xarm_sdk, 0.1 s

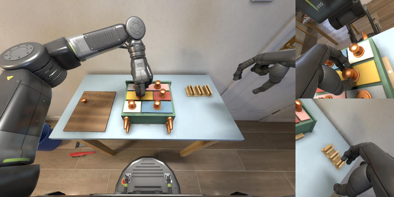R 381 -345 229, 0 0 -100, 94 33 0, 55, tips 15 12 125, 24 81 125, 6 82 125, -10 40 66, -22 39 59. L 430 37 137, 0 0 -100, 97 25 0, 24, tips 15 -26 124, 25 -65 125, 6 -65 125, -10 -42 56, -22 -41 51. Base. Head 0 46. Camera 133 -2 469, 60 0 -80, 0 -100 0
right.set_servo_cartesian([380.8, -345.2, 229.3, -179.8, 0.0, 109.3])
right.set_gripper_position(483)
right.move_thumb(14.7, 11.7, 124.5)
right.move_index(23.8, 81.0, 125.3)
right.move_middle(6.1, 81.5, 125.4)
right.move_ring(-10.0, 39.9, 66.1)
right.move_little(-21.6, 38.7, 59.4)
left.set_servo_cartesian([430.0, 37.0, 136.9, 179.8, -0.1, 104.5])
left.set_gripper_position(210)
left.move_thumb(15.5, -26.0, 124.4)
left.move_index(24.6, -64.8, 125.2)
left.move_middle(5.8, -64.8, 125.4)
left.move_ring(-9.6, -42.4, 56.1)
left.move_little(-21.8, -41.4, 51.4)
base.move(0.0, 0.0, 0.0)
head.move(0.1, 45.9)

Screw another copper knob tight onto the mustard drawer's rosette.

right.set_servo_cartesian([380.9, -345.0, 229.3, -179.8, 0.1, 109.3])
right.set_gripper_position(484)
right.move_thumb(14.8, 11.0, 124.5)
right.move_index(23.8, 80.8, 125.3)
right.move_middle(6.1, 81.6, 125.4)
right.move_ring(-10.0, 39.8, 66.1)
right.move_little(-21.2, 39.2, 59.1)
left.set_servo_cartesian([429.6, 37.0, 136.0, 180.0, 0.0, 126.1])
left.set_gripper_position(251)
left.move_thumb(15.5, -24.4, 124.5)
left.move_index(24.6, -66.8, 125.2)
left.move_middle(5.8, -66.8, 125.4)
left.move_ring(-9.7, -42.6, 56.0)
left.move_little(-21.5, -41.3, 51.7)
base.move(0.0, 0.1, 0.0)
